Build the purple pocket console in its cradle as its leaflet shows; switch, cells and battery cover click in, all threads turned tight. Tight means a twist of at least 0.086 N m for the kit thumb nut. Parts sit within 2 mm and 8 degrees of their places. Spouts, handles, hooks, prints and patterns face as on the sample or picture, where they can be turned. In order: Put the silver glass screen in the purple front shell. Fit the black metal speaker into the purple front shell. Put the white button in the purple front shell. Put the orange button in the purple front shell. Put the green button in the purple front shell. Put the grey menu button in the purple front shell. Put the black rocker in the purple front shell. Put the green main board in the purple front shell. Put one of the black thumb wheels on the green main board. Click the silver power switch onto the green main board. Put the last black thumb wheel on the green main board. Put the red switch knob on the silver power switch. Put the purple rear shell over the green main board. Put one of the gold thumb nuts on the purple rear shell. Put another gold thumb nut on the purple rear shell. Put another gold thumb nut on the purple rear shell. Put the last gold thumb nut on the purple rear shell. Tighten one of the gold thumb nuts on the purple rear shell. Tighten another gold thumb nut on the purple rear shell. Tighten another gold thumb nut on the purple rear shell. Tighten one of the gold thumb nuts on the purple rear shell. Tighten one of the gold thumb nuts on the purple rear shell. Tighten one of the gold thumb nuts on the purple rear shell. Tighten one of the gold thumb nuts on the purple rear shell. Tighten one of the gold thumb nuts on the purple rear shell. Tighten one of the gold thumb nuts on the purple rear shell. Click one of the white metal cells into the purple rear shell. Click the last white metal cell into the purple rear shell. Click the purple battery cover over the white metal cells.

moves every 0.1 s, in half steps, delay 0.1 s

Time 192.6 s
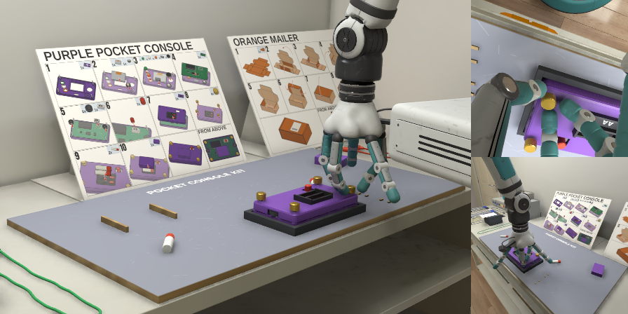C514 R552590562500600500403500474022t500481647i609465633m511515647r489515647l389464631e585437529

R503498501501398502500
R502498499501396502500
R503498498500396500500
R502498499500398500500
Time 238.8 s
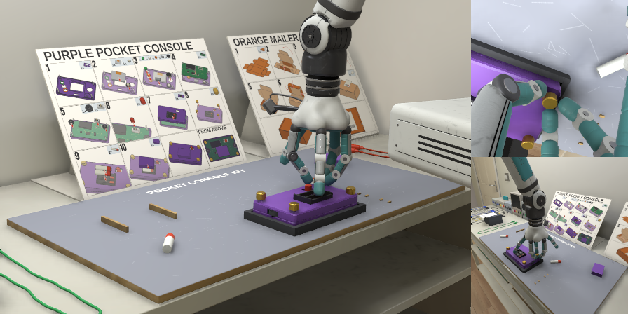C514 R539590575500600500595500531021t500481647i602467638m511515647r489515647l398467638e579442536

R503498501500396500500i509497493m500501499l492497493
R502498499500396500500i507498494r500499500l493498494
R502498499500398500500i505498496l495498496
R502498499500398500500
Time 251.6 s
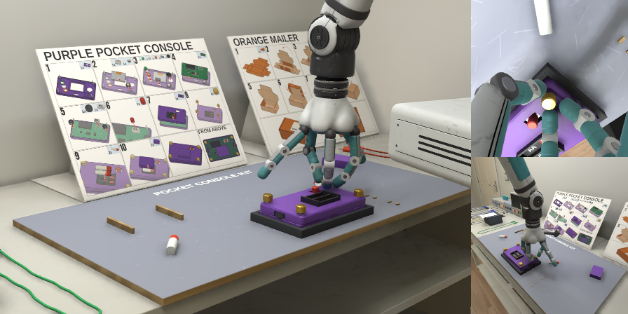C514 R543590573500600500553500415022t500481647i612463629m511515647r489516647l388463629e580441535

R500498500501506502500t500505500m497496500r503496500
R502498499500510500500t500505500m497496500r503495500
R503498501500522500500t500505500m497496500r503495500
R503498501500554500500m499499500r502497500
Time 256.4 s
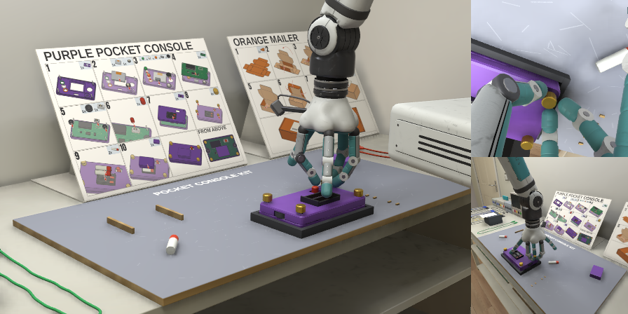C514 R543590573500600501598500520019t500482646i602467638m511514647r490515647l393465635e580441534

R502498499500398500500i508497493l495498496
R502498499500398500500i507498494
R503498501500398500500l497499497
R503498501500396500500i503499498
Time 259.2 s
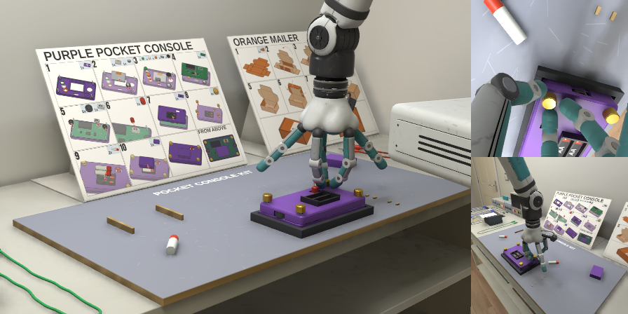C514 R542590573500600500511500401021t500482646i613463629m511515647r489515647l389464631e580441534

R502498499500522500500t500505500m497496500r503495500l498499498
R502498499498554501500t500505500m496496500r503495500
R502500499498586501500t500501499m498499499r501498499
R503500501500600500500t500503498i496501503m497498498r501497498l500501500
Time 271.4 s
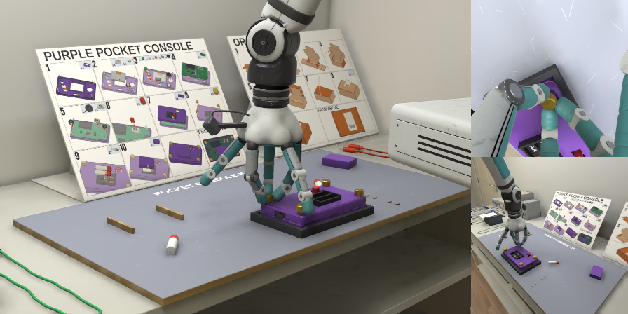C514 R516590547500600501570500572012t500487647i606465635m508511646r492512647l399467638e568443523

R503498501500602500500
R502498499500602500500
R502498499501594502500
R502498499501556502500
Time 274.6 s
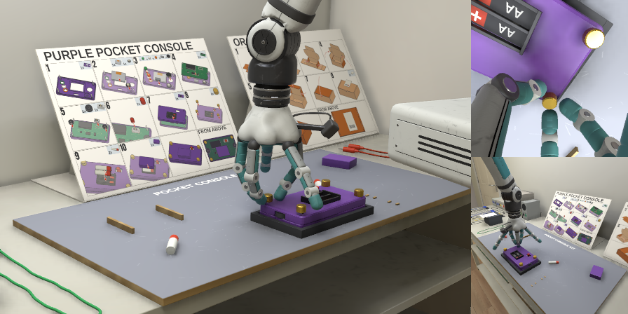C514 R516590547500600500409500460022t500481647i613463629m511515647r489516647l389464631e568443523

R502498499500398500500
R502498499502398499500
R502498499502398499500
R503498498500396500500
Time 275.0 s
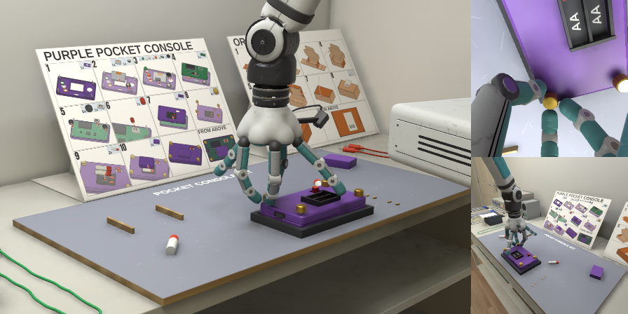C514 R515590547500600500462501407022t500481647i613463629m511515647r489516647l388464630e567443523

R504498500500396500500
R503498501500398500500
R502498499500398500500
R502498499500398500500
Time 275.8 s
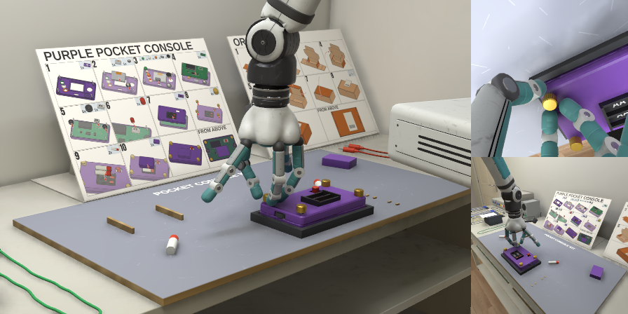C514 R515590547500600501580501440022t500481647i613463629m511515647r489516647l388464630e567443523

hold
hold
R503498501498502501500t500503500m498498500r502498500l499500499
R503498501498504501500t500506500m497496500r503495500
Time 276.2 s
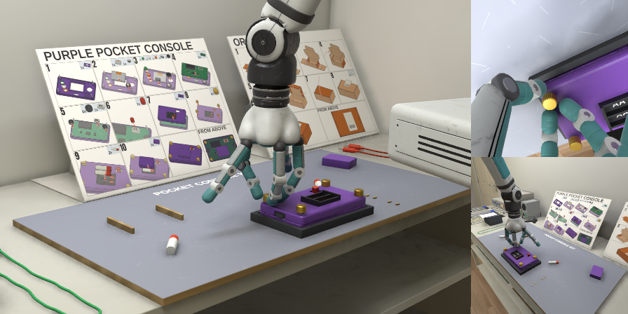C514 R515590547500600501580500440022t500481647i613463629m511515647r489516647l388464630e567443523

R503498501500510500500m497496500
R502498499500522500500t500506499m496495499r503495499l498499498
R502498499500554500500t500503499m496495499r501499499
R502498499500586500500m498498498r502497498l498499498
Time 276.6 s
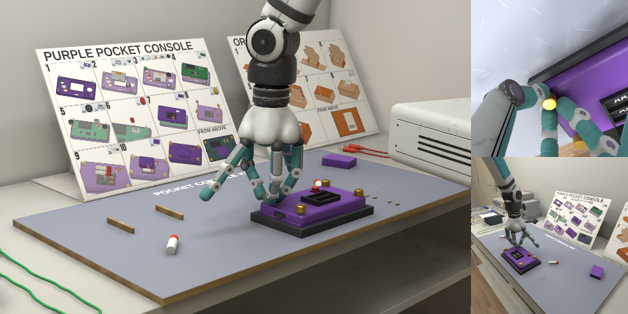C514 R516590547500600500574500433013t500486647i613463629m509512647r491513647l389464631e568443523

R502498499500600500500t500504498i497501503m497498498r502496498l501500501
R502498499500602500500i496501504l503501503
R502498499500602500500i495502504l504501504
R502498499501602502500i494502505m496498498
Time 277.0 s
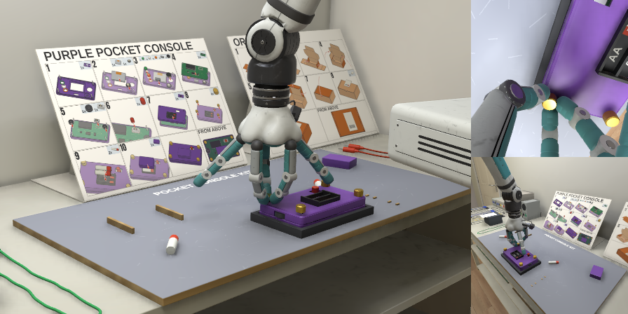C514 R515590547500600500504500400012t500487647i610464631m509511647r492512647l390464632e567443523

R503498501501604502500i494502505l503501502
R503498501500604500500
R502498499500602500500i496501503l502501502
R502498499500602500500l505502503
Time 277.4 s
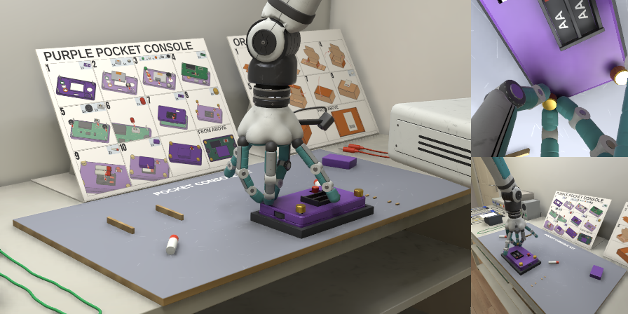C514 R516590547500600500433500425012t500487647i604466636m509511647r492512647l394465635e568443523

R502498499498602501500
R503498501498602501500l502501501
R503498501500604500500l501500501
R502498499500604500500
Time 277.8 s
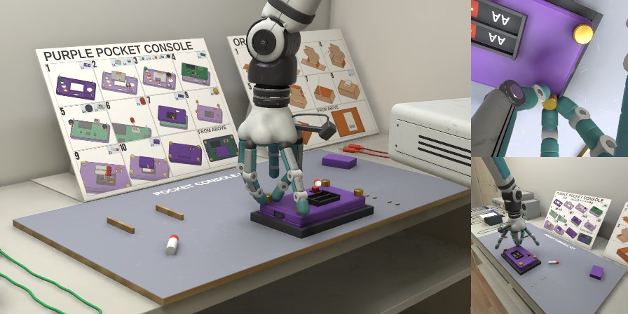C514 R516590547500600500401500483012t500487647i602467638m509511647r492512647l398467638e568443523

R502498499500602500500
R503498501500602500500
R503498501500602500500m495499498
R503498501500604500500
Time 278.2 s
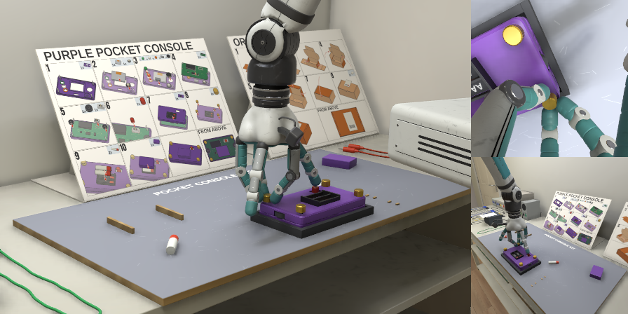C514 R516590547500600500423500564012t500487647i602467638m509511647r492512647l398467638e567443523

R503498501501604502500
R503498501501602502500
R502498499498602501500
R502498499498602501500
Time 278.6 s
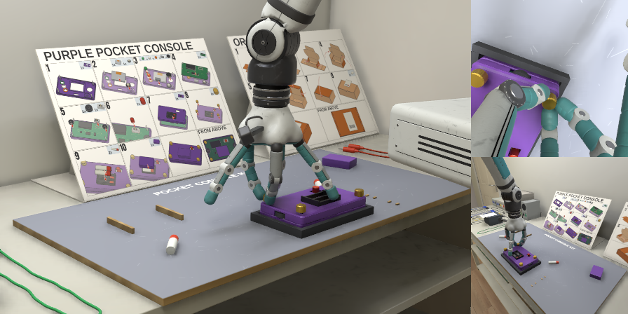C514 R515590547500600500490500599012t500487647i602467638m508512647r491512647l399467638e567443523

R503498501500602500500
R504498500500602500500
R503498498500604500500
R503498498500604500500m498497498
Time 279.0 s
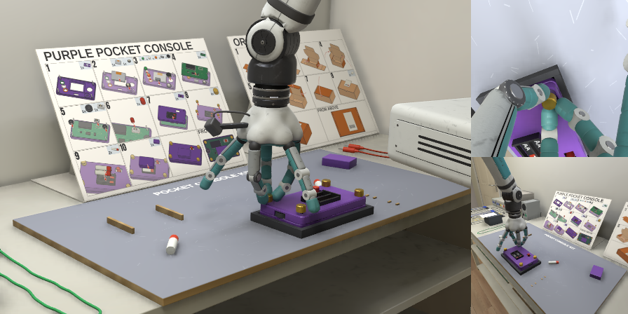C514 R515590547500600500562500578012t500487647i602467638m508512647r491512647l399467638e567443523

R502498499500602500500
R502498499500602500500
R502498499500602500500
R502498499501594502500
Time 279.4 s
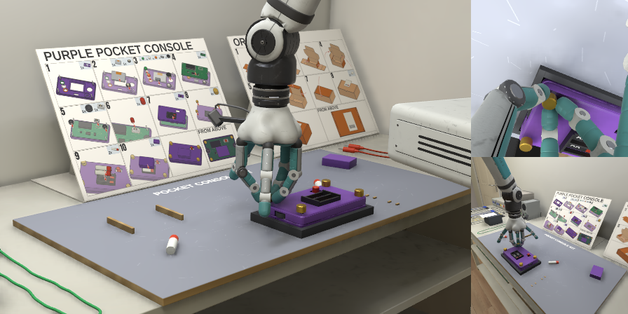C514 R515590547500600500599500513012t500487647i602467638m508511647r492512647l399467638e567443523

R502498499501556502500
R502498499500518500500
hold
R503498501500500500500
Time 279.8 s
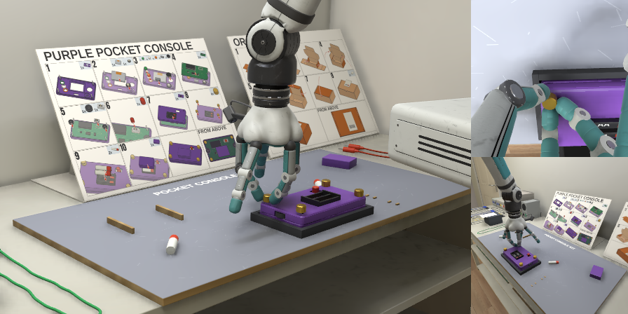C514 R515590547500600500598500479012t500487647i602467638m509511647r492512647l399467638e567443523

Rt500503499m497498499r501498499
R503498498500498500500t500501500m499500500r500499500
R503498498500494500500t500499500m501500500r500501500
R502498499500488500500m501501500
R502498499500476500500r499501500
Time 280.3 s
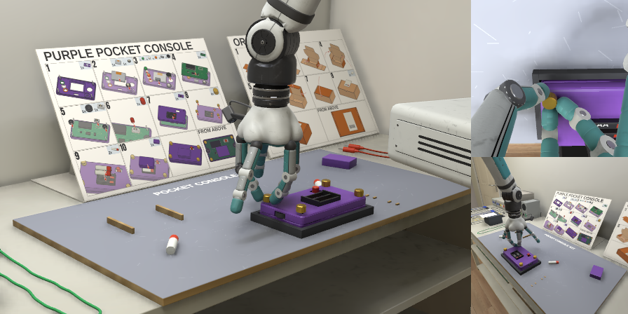C514 R515590547500600500598500482014t500486648i602467638m509512647r491513647l399467638e567443523

R502498499501444502500t500499500m501501500r499501500
R503498501501414502500t500496500m502503500r498503500
R504498500500400500500t500495499i504499497m502504499r497505499l496499497
R503498501500398500500i507498494m501503499r498503499l492498494
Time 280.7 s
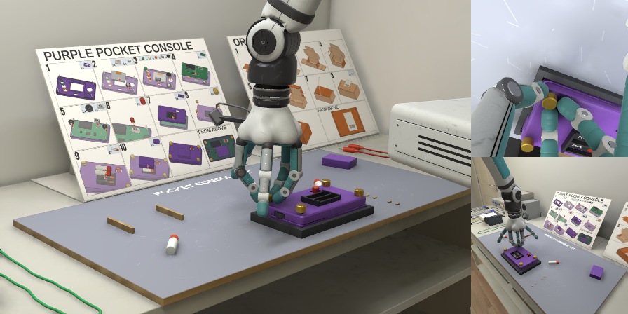C514 R515590547500600500596500529018t500483647i602467638m511514647r490514647l398467638e568443523

R502498499500398500500i508497493m500501500r499501500l491497493
R502498499500396500500i507498494r500499500l493498494
R502498499500396500500l496499496
R503498501500398500500i503499498l498499498
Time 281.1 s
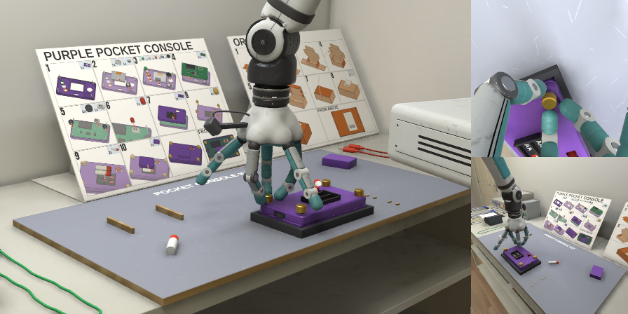C514 R515590547500600500548500588023t500481646i610464631m511516647r489516647l390464631e567443523

R504498500500398500500l498499498
R503498498500398500500
R502498499500398500500l497499497
R502498499500398500500
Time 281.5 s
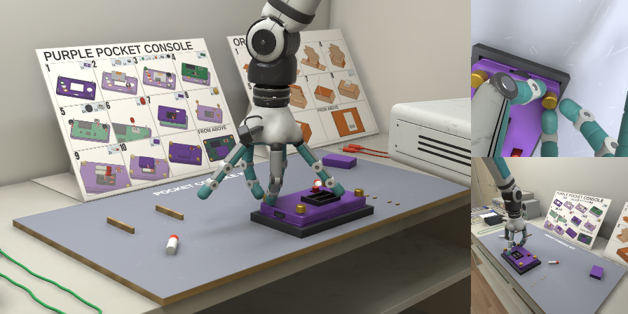C514 R516590547500600500474500596022t500481646i613463629m511515647r489516646l390464632e568443523

R503498501500396500500
R503498501500396500500
R502498499500398500500
R502498499501398502500
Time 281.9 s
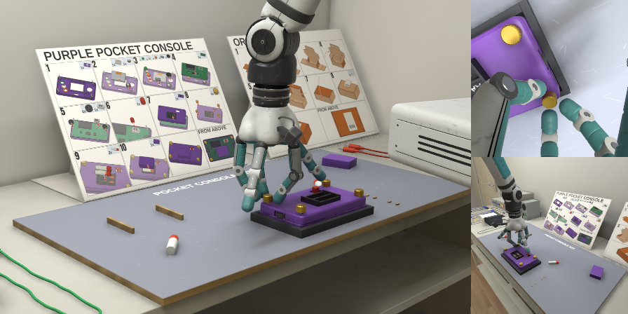C514 R516590548500600500419500558022t500481646i612463629m511515647r489516646l389464631e567443523

R502498499501398502500
R503498498500398500500
R502498499500398500500
R503498501500398500500
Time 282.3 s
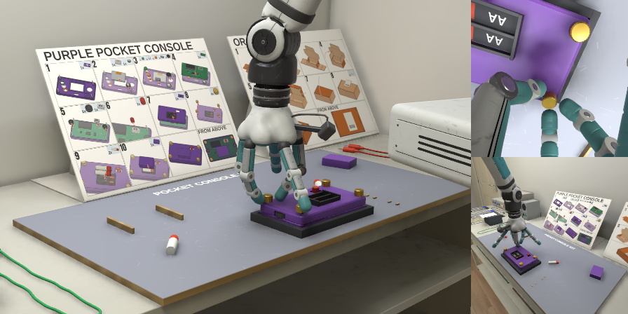C514 R515590547500600500403500476022t500481646i612463629m511515647r489516646l389464631e568443523

R503498501502396499500
R502498499502396499500
R503498498500398500500
R503498498500398500500
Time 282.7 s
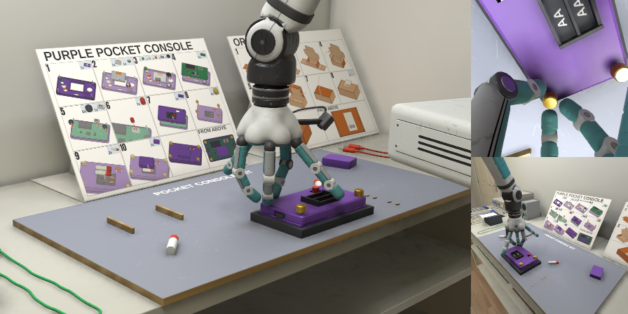C514 R515590547500600500447500415022t500481646i612463629m511515647r489516646l389464631e567443523

R503498501501398502500
R502498499500398500500
R502498499500398500500
R502498499500398500500
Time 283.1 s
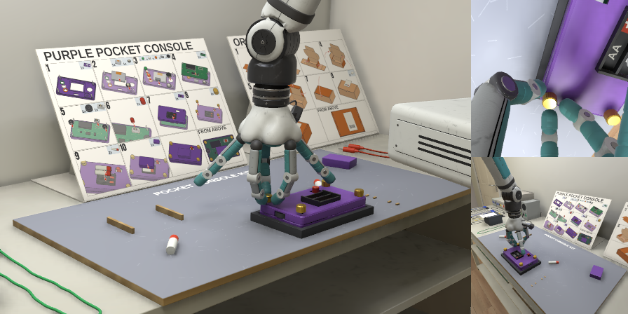C514 R515590547500600500521500402022t500481646i612463629m511515647r489516646l389464631e567443523

R504498500500398500500
R504498500500410500500
R502498499500448500500
R502498499
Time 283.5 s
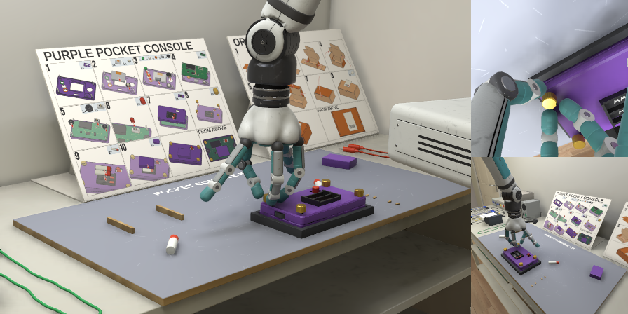C514 R516590547500600500578500437022t500481646i612463629m511515647r489516646l389464631e567443523

R502498499501498502500
hold
hold
R503498501500502500500t500502500m498497500r501498500
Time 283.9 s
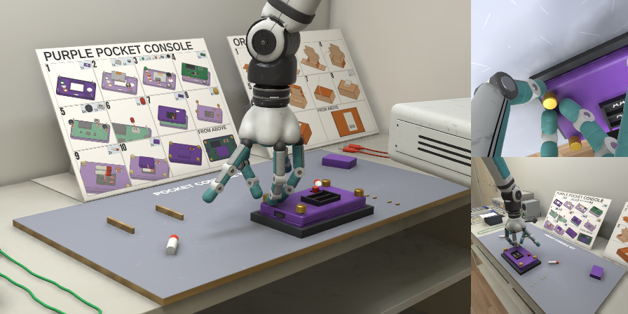C514 R515590547500600501580501440022t500481646i612463629m511515647r489516646l389464631e568443523

R503498501500506500500t500505500m497495500r503496500
R504498500500512500500
R503498498498522501500t500505500m496495499r503496500
R502498499498552501500t500505500m496495499r503496500
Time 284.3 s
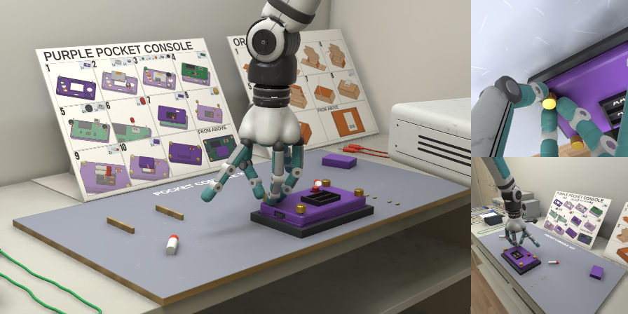C514 R516590547500600500576500435014t500485647i612463629m509512647r491513647l389464631e568443523

R502498499500584500500t500500499m499499499r503496500
R502498499500600500500t500503498m497497498r502497498l499500499
R502500499500602500500i497501502m496497497l501500501
R503500501500602500500i496502504l502501502
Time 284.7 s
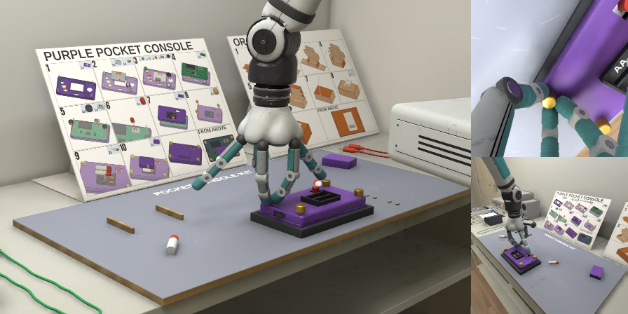C514 R516590547500600500523500403012t500485647i612463630m509510647r492511647l389464631e568443523

R503498501500602500500i496502504m496498498l503501502
R502498499500604500500i494502505r501497498
R502498499500604500500i497501502l502501501
R503498501500602500500l505502504
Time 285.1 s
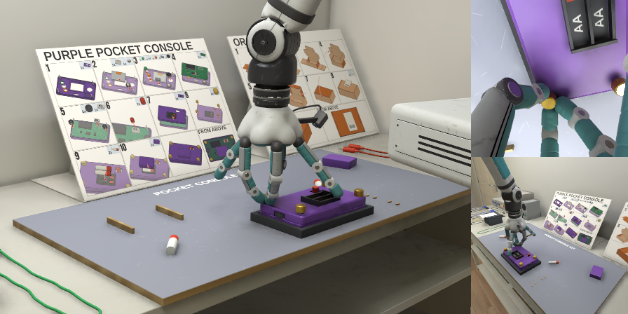C514 R516590547500600500449500414012t500486647i606466635m508510647r492512647l393465634e568443523

R503498501500602500500i498500501
R503498501500602500500i496501503
R502498499500602500500
R502498499500604500500
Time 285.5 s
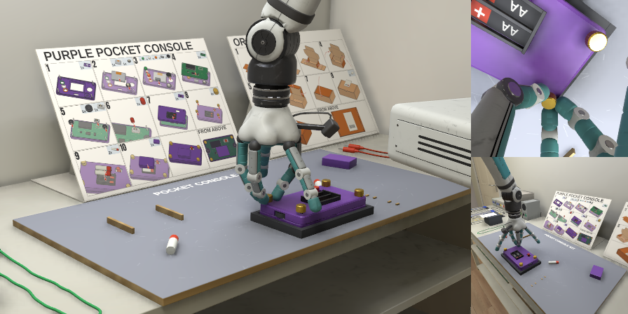C514 R516590547500600500407500464012t500486646i604466636m508511647r492512647l397467637e567443523

R503498501500604500500
R503498501500602500500
R503498501500602500500
R503498498501602502500
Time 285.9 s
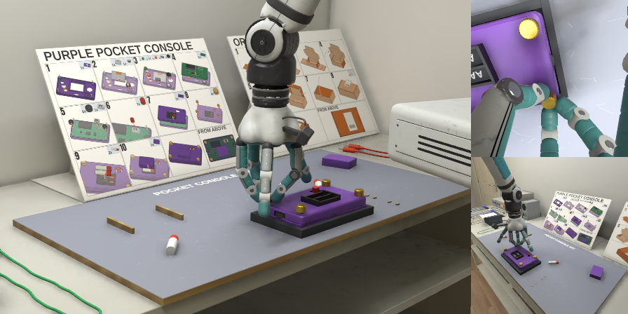C514 R515590547500600500408500540012t500486647i602467638m508511647r492511647l398467638e567443523

R503498498501604502500
R504498500498604501500
R503498501498602501500
R502498499500602500500
